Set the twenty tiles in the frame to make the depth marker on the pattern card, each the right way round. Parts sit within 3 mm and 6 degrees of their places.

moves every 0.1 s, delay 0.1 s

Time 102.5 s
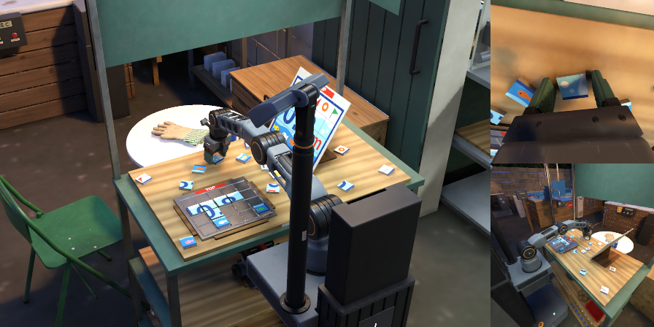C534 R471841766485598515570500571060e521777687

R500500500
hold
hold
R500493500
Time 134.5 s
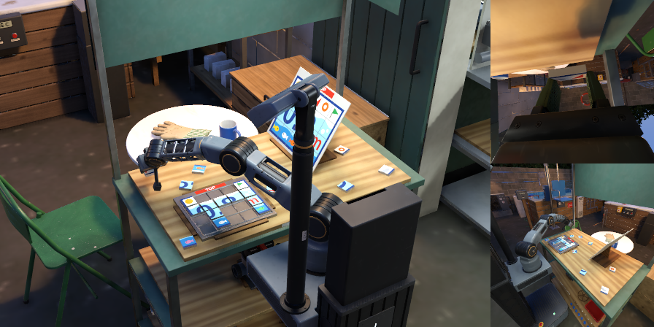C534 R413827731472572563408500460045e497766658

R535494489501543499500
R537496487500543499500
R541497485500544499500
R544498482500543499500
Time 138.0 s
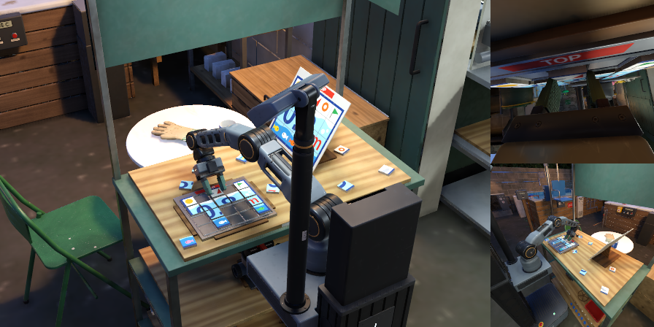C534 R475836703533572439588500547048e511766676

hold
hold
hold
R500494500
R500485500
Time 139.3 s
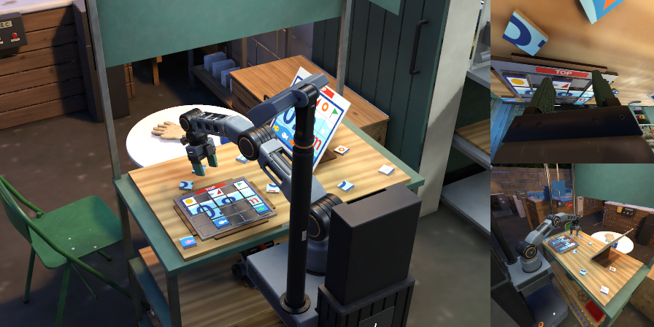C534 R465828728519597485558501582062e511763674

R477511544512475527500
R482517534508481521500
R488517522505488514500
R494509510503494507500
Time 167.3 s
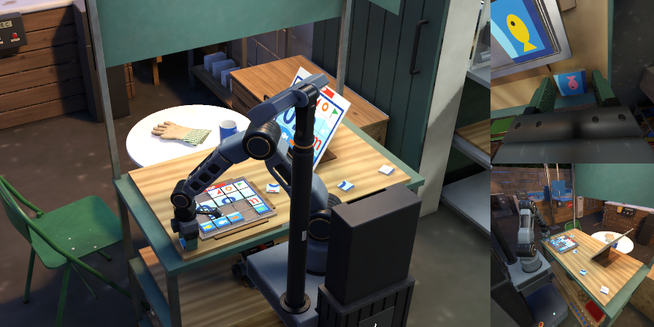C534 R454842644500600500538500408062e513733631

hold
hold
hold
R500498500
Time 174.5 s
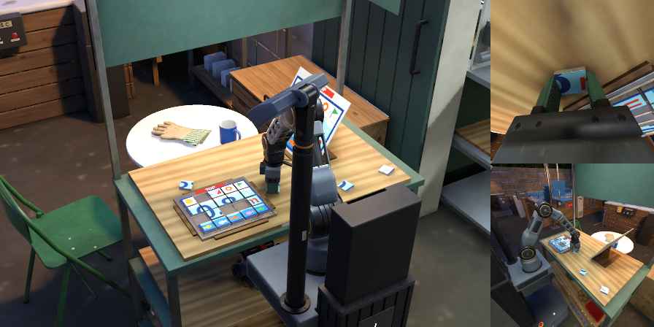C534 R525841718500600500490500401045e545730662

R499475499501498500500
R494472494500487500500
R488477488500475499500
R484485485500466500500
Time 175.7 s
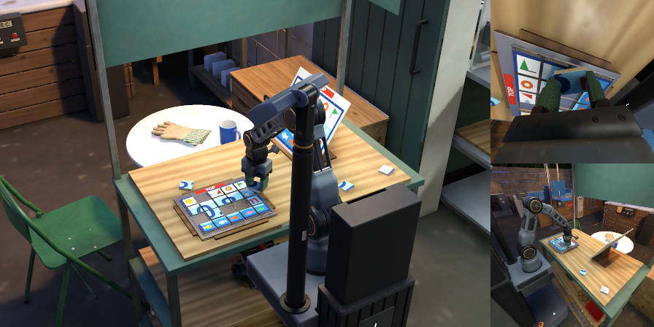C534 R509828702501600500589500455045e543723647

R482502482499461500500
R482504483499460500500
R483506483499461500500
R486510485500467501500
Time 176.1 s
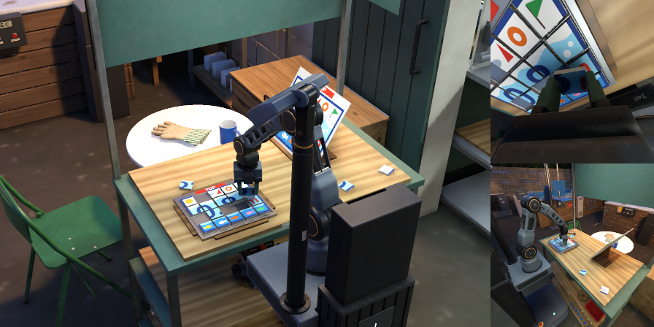C534 R502829694501600500599499511045e541723644

R489514489500476501500
R494510494500487500500
hold
R501500500
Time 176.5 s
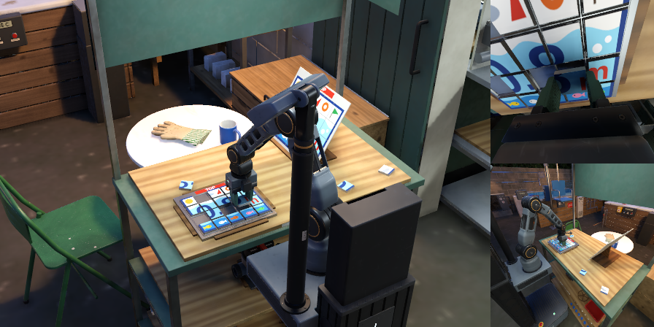C534 R497834689500600500589500546045e538724644

hold
R500501500
R500504500
R500508500
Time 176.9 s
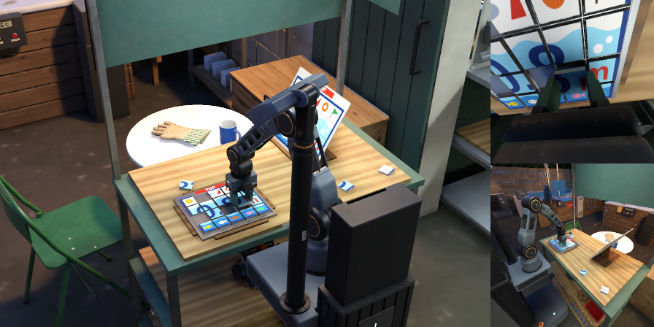C534 R497834689500600500589500546045e537724645

R500509501
R500507501
R501504500
hold
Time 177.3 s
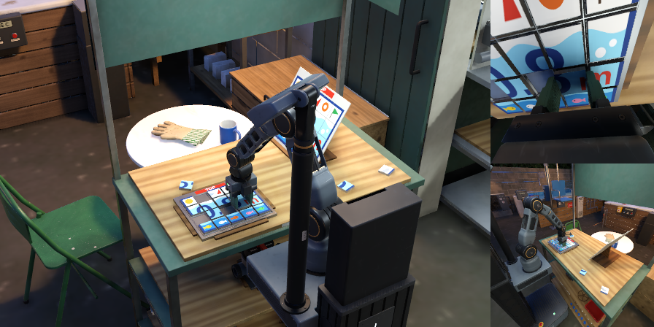C534 R497837690500600500589500546045e536725646

hold
hold
R500500500500500500517
hold
hold
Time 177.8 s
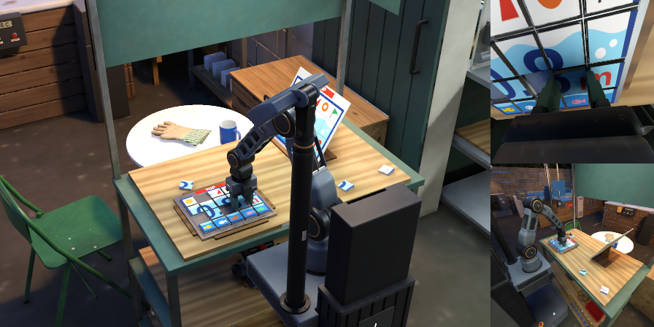C534 R497838689500600500589500546045e536725647

hold
hold
hold
R500495501
R500485500
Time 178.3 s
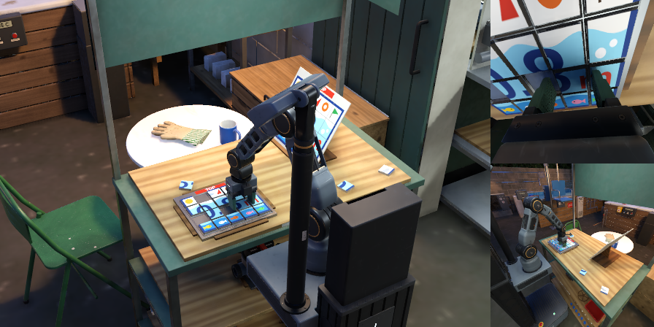C534 R497838689500600500589500546062e536725647

R510479504
R527480511500498500500
R543485518499496500500
R552489521499495500500
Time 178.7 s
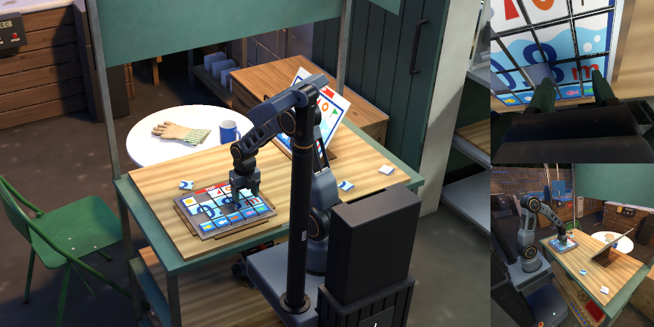C534 R502830692500600501588500547062e541722643

R556493522500495500500
R558495523500495500500
R558496523500494500500
R557497524500494499500
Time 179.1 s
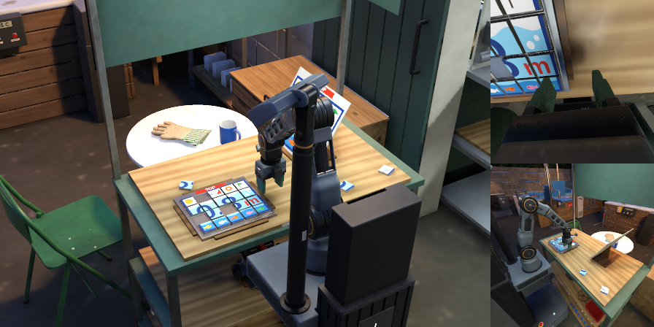C534 R528826702499600500584501554062e552721643

R557498524500495499500
R558499524500495499500
R558499524501495499500
R559500523501495499500
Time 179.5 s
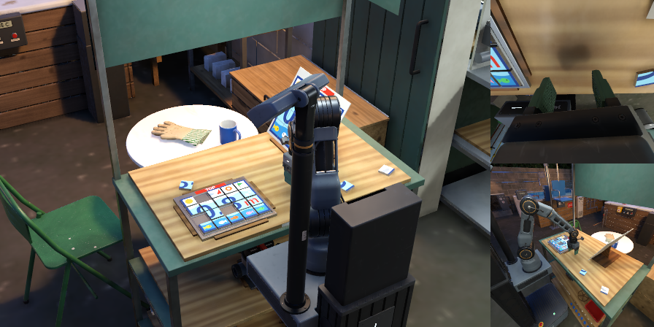C534 R549825711499600500580501560062e557721646

R559500524500494499500
R558501524500494500500
R558502524500495500500
R558503524500495499500
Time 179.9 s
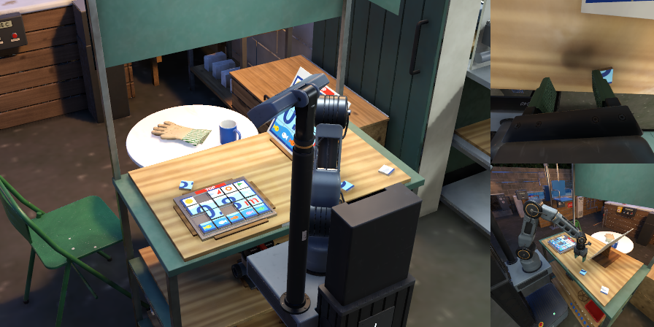C534 R574825721499600500575501566062e564724653

R558504525500495499500
R558505525500495499500
R558506524501495499500
R558507524501494500500
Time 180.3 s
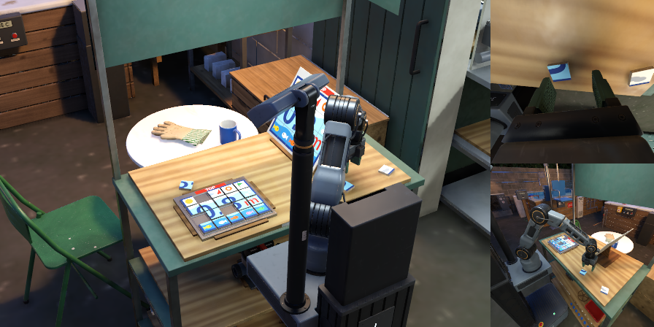C534 R598827731500600499570501571062e574731663

R558508524500494500500
R558511524500495499500
R551514521500496499500
R538517517501496500500
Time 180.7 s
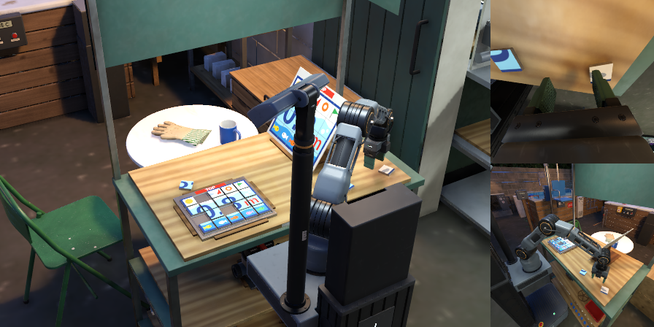C534 R623830740500600500564501577062e587743673

R523514511
R510508505
R502502502500500499500
hold
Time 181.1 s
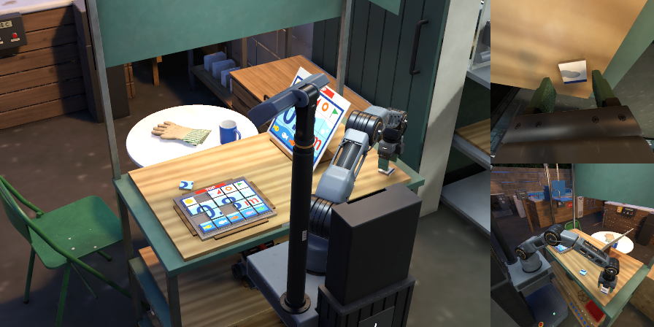C534 R634835745499600500561500579062e594753677

hold
R500511501500501500500
R500519502500502500500
R500518502
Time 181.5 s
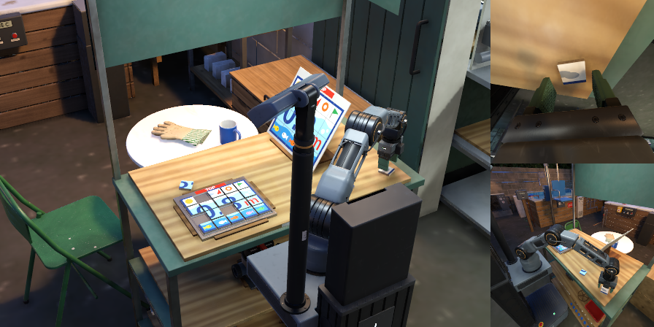C534 R634836745500600500562500579062e594754678

R500510502
R501504500
hold
hold
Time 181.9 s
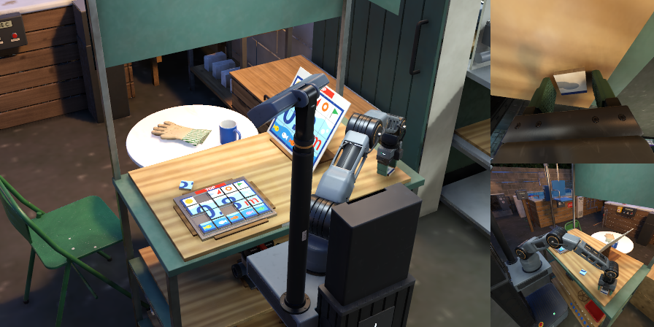C534 R634842746500600500563500578062e594757679

hold
R500500500500500500474
hold
hold
hold
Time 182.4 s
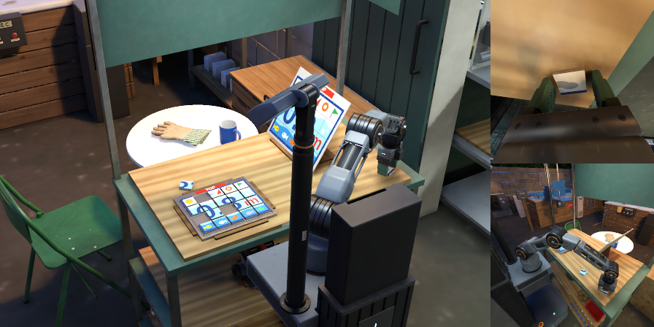C534 R634842746500600500563500578061e595757679

hold
hold
hold
hold
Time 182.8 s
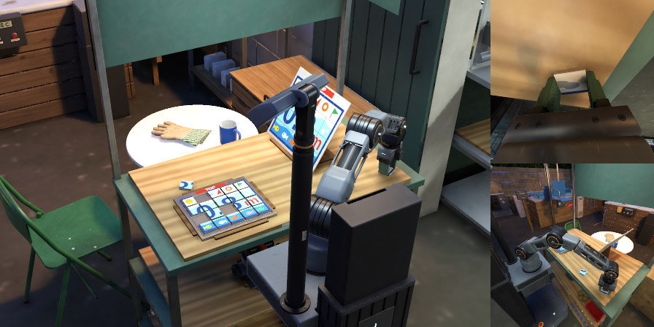C534 R634842746500600500563500578045e595757679

R499498500
R499487500
R496475499500499500500
R481473493500494500500
R464479486500489500500
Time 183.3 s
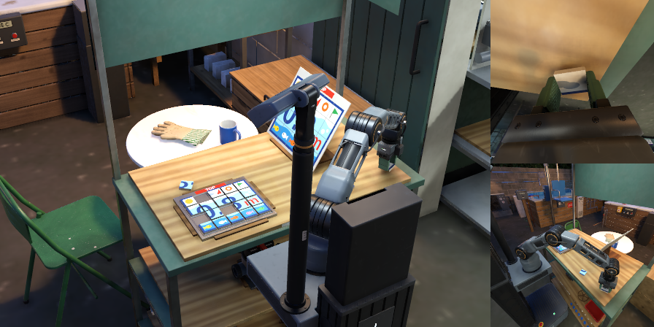C534 R633835746500600500561500579045e594754678

R450485481500483500500
R443488479500479500500
R441490479500477500500
R440492479499476501500
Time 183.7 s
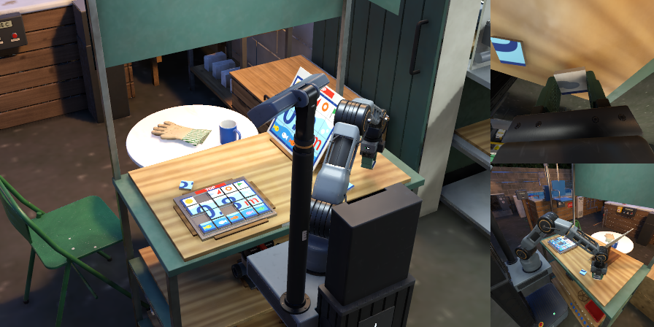C534 R611829738501600501539499592045e583739670

R440493479499474501500
R440494480499473501500
R440494480500472500500
R440495481500471500500
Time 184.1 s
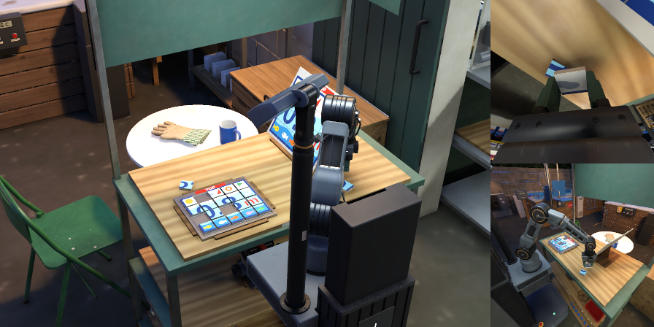C534 R586826729501600500502500600045e571729661

R439496481499469501500
R439497482499467501500
R439498483500466501500
R438498484500466501500
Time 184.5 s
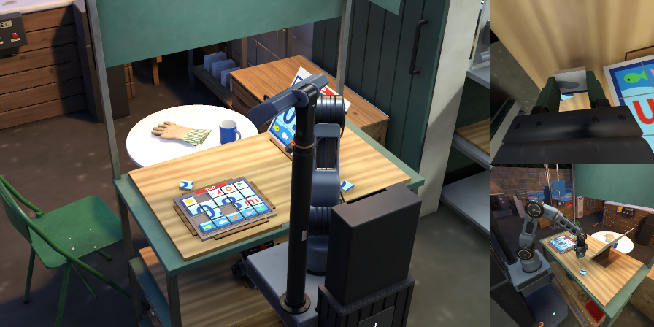C534 R561824721501600500458500591045e561724653

R438499484499465501500
R438500485499465500500
R438502486500466500500
R437503486500467501500
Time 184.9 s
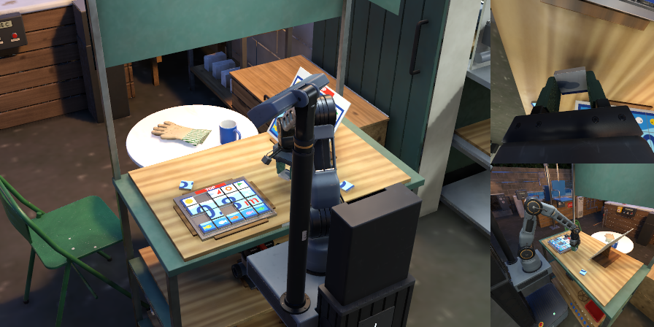C534 R535824714501600500419501559045e553723649

R437503487499468501500
R437504487499469501500
R437505488500470501500
R437506488500471501500
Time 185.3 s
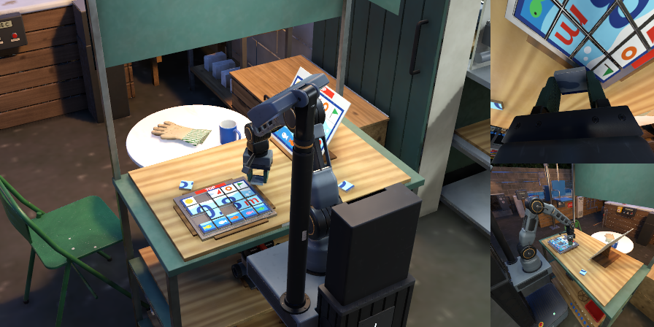C534 R508826708501600500401501517045e544724649

R437506488500473501500
R437507489500474501500
R437509490500474501500
R438511491499476500500
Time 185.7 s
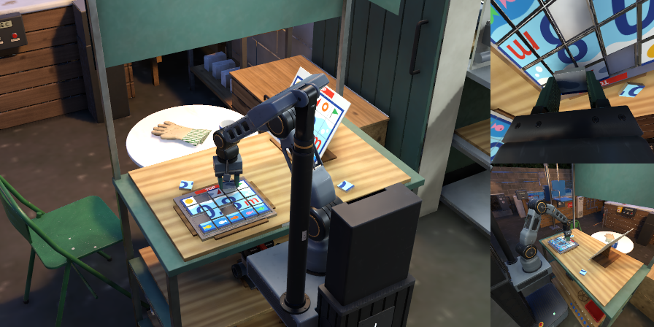C534 R482828703500600500403501478045e532729652

R448513494499481500500
R460514497500487501500
R478509499500493501500
hold
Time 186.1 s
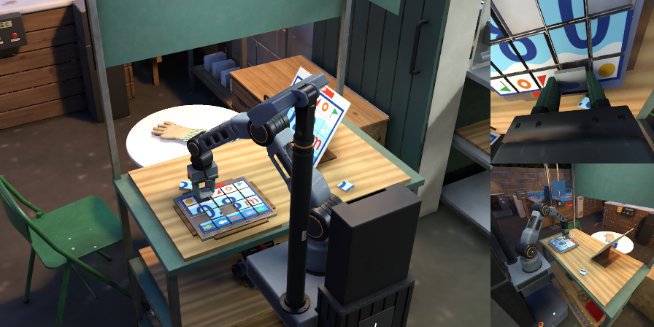C534 R463834701501600500411500454045e519737655

hold
hold
R500505501
R500509500
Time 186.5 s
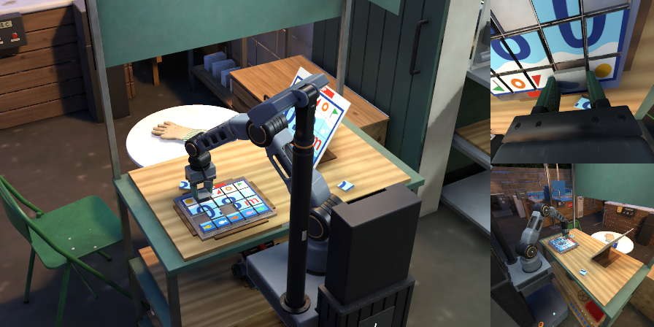C534 R462834701500600500411500454045e518738655

R500510500
R500507500
R500504500
hold
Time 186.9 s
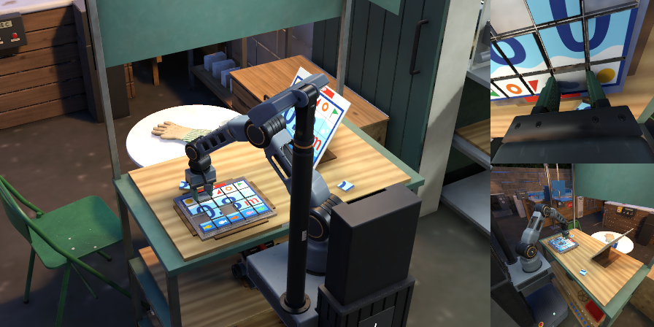C534 R462837701500600500411500454045e517740656

hold
R500500499500500500517
hold
hold
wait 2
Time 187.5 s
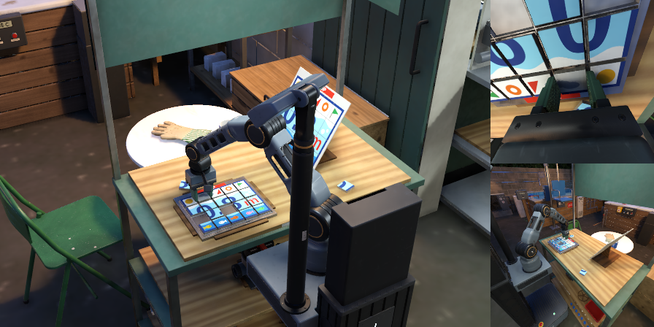C534 R462838700500600500411500454050e517740656

hold
R500498500
R500490500
R499481503500502500500
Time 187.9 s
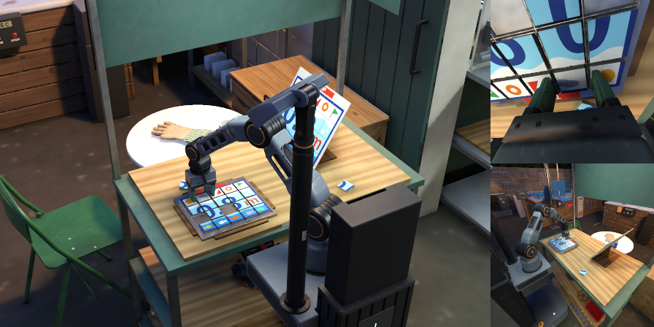C534 R462837700500600500411500454062e517740656

R492478513501509500500
R485481524500518500500
R479489533500524500500
R477497536500526500500
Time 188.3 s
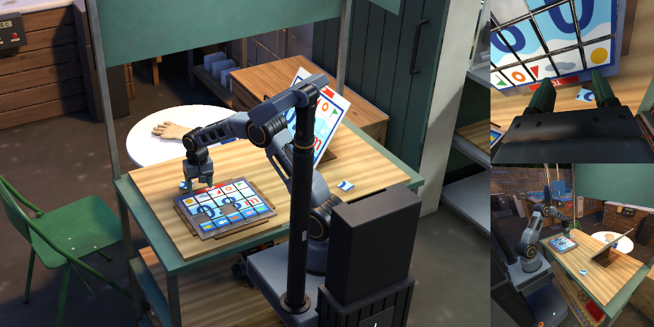C534 R459829705500600500406500466062e517740657

R477504535500526500500
R479509532500524500500
R484515525501518500500
R489519517501512500500
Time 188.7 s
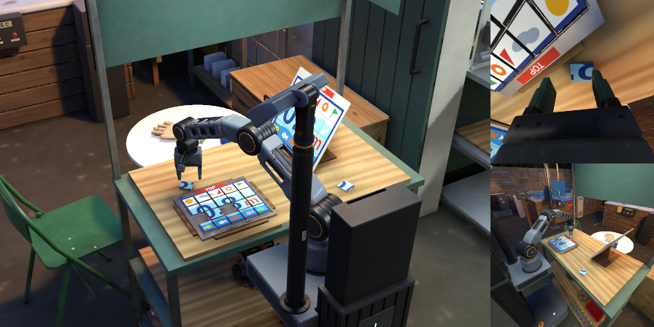C534 R449830720500600499400500502062e510755666

R495514508
R499505503500502501500
R500500500
hold
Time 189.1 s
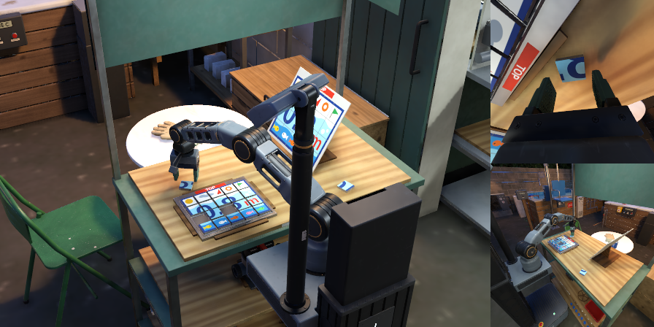C534 R447835724500600500401500514062e507762669

R499500499
hold
hold
R500499500
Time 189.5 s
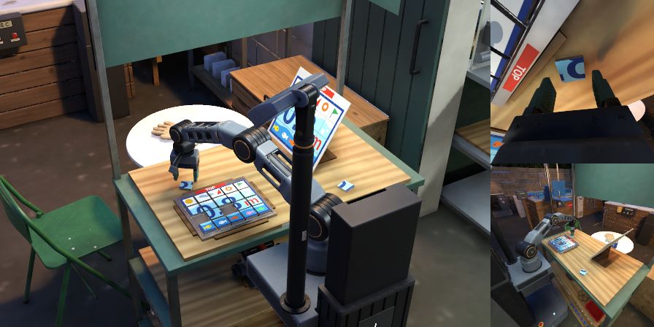C534 R446835724500600500401500514062e507762669

hold
hold
hold
R500510500
R500518501
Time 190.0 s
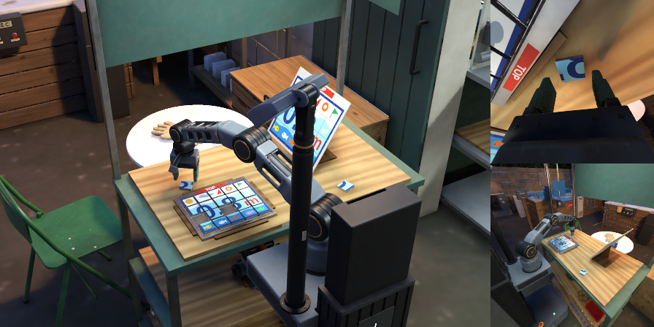C534 R446835724500600500401500514062e507762669

R500518500
R500510501
R500504500
hold
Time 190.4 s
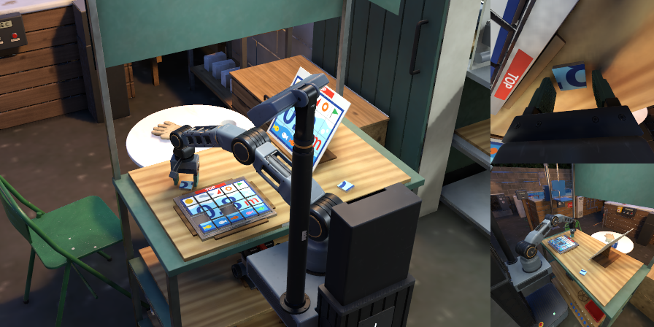C534 R446841724500600500401500514062e506765670

hold
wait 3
R501501500
hold
hold
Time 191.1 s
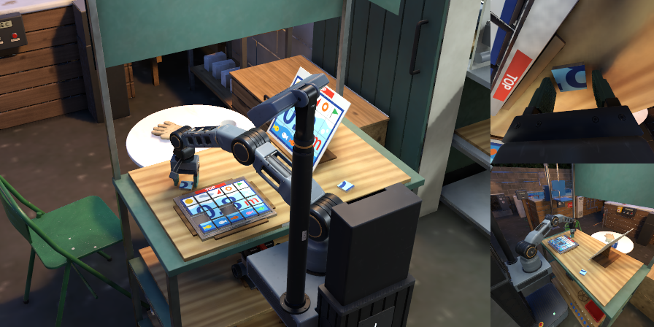C534 R446842724500600500401500514062e506765670

hold
R500500500500499500474
hold
hold
hold
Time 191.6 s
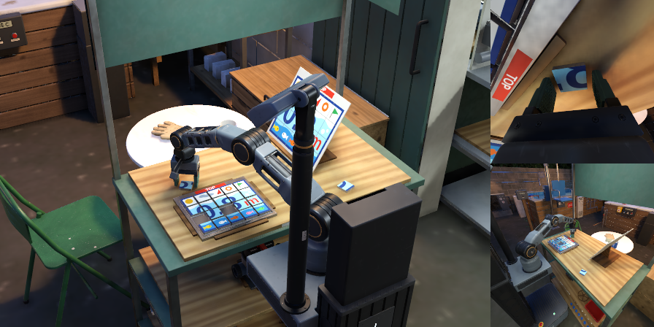C534 R446842724500600500401500513059e506765670

hold
hold
hold
hold
R500492500
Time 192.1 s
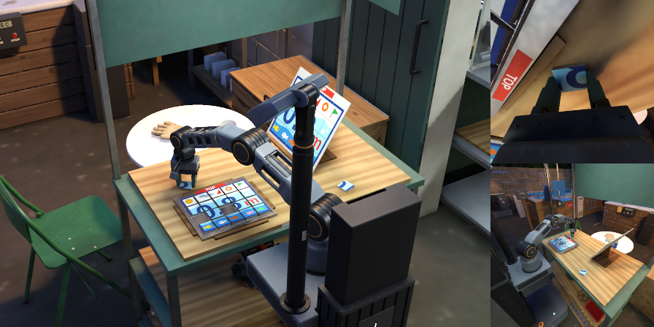C534 R446842724500600500401500513045e506765670

R500479500
R504472496501508500500
R511474488501521500500
R518481481500531500500
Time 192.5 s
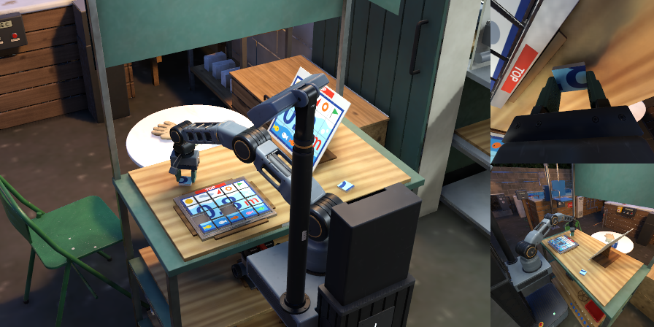C534 R447835724500600500401500517045e507761669

R521487478499537500500
R523492476499540499500
R523495476500542499500
R523496476500542499500
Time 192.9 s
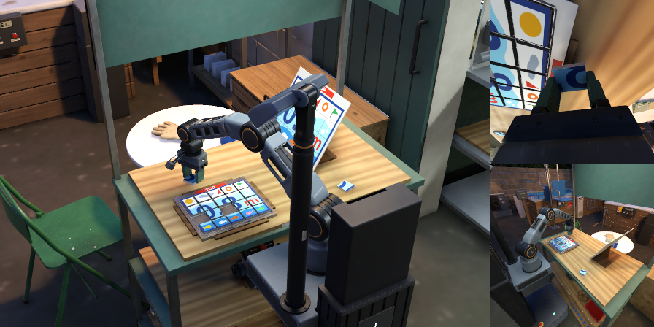C534 R455829715500600500422500563045e514747662

R523497476500541500500
R523498476500541500500
R523499476500541500500
R522500476500541499500
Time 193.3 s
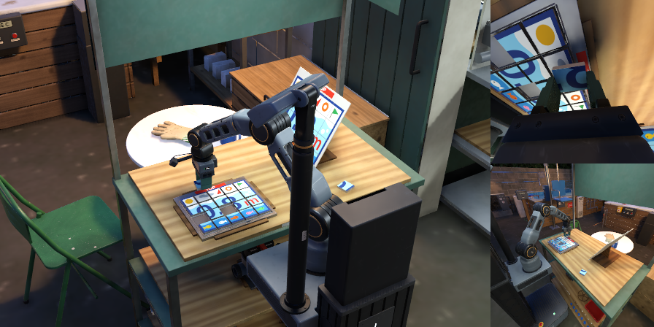C534 R465828705500600501473499596045e521736655

R522501476500542499500
R523501476500542500500
R523502476500541500500
R523503476500541500500
